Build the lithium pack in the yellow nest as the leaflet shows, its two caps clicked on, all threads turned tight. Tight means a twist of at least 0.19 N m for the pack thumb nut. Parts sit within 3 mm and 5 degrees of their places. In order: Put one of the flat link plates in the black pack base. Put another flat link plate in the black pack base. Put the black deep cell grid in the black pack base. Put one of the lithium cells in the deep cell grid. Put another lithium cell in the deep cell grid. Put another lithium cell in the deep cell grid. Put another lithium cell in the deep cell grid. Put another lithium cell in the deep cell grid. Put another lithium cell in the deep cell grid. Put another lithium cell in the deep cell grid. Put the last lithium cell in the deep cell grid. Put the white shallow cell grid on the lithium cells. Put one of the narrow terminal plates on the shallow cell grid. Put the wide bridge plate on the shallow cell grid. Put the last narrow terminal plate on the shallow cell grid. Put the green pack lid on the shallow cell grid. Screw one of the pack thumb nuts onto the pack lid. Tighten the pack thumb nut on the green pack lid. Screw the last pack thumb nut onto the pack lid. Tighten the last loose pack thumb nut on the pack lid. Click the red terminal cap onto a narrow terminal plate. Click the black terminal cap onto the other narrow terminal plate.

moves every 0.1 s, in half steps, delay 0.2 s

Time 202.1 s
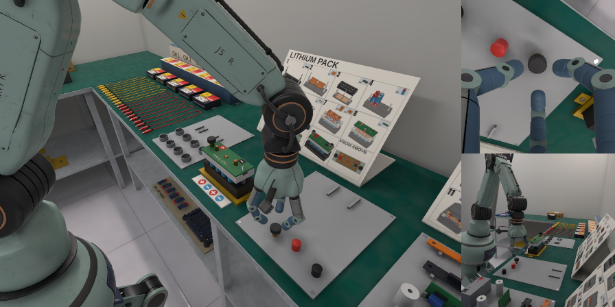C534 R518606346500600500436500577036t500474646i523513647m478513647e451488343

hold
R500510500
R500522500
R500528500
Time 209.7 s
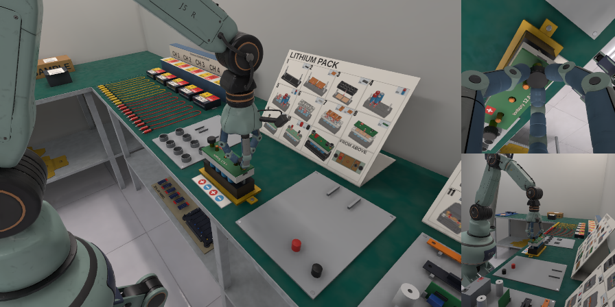C534 R502593381501600500419500441019t500482645i514508646m485508646e436482351

hold
Rt500505498i494496497m506495497
Rt500501500i499500500m501500500
Rt500498500i502501500m498501500
Rt500497500i502501500m498501500
R500502500
Rt500499500
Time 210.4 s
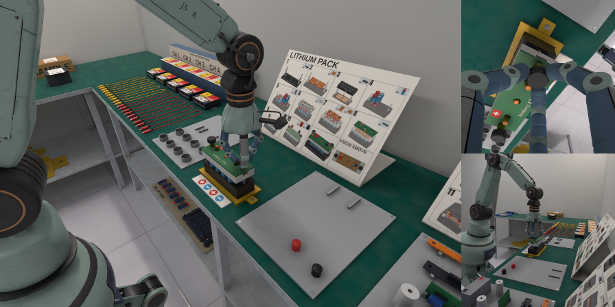C534 R502593381500600500418500442023t500480646i516510647m483510646e436482351

R500500500500476500500t500501500
R500498500500430500500t500501500i502501500m498501500
R500498500500398500500t500500501
R500498500500390500500t500499501i502501500
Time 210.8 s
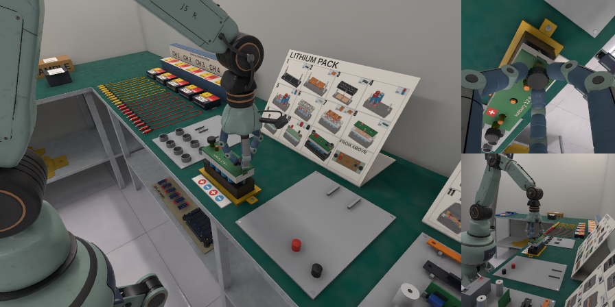C534 R502593381500600500434500425025t500479646i517510646m482510646e436482351

R500498500500388500500t500498500
R500498500500388500500t500499500
R500500500499388502500
R500500500499386502500
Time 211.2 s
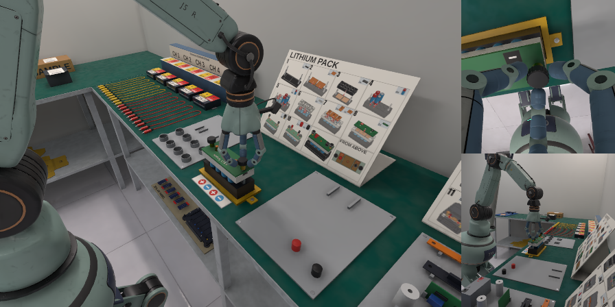C534 R502593381501600500511500401028t500478646i519511647m481511646e436482350

R502500501500386500500
R500500500500386500500
R500500500500388500500
R500500500499390502500
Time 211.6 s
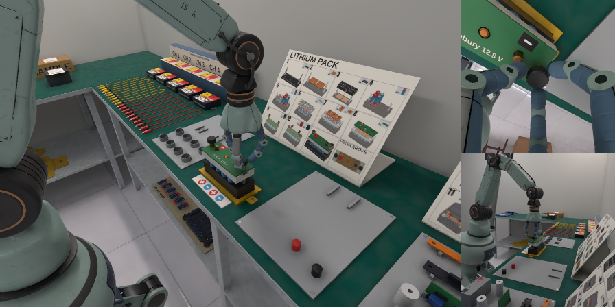C534 R502593381501600500583499444028t500478646i519511647m481511646e436482351

R500500500499388502500
R500500500500388500500
R500500500502388501500
R500500500499388502500
